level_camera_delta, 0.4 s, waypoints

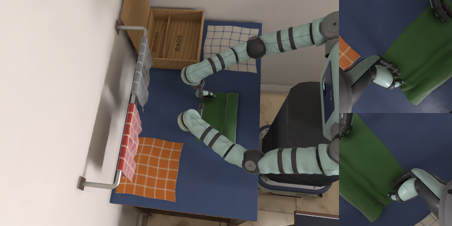R 77 1333 625, 82 57 -10, -56 82 7, 12, tips 13 27 104, 18 52 105, 4 51 105. L 64 1331 446, 82 57 -10, 56 -82 -7, 12, tips 13 -27 104, 18 -52 106, 4 -52 105. Base. Camera 1364, -8 92 38, 100 9 0

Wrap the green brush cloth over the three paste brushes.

R480500502500500501499t500500500i500501500m500500500 L477501503500500500501t500500500i500500500m500499500 B500500500
